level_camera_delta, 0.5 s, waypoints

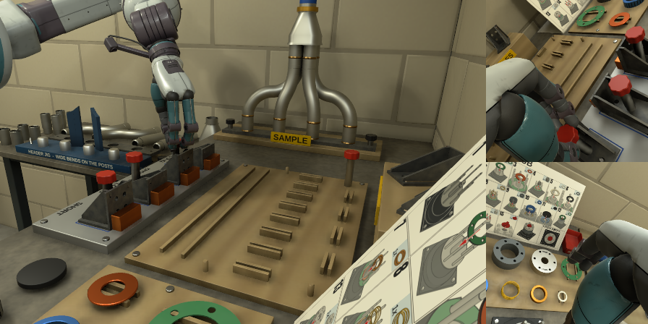R -342 -27 210, 0 100 0, 71 0 -71, 119, tips 21 -14 152, 30 130 154, 6 130 155. L -140 199 708, 0 100 0, -59 0 81, 19, tips 20 -38 153, 34 -76 155, 9 -78 154. Base. Camera 295, 1 33 94, 100 -2 0

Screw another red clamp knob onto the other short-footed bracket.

R500500499 L501502500500570501485t503476492i498513496m500510496 B500500500
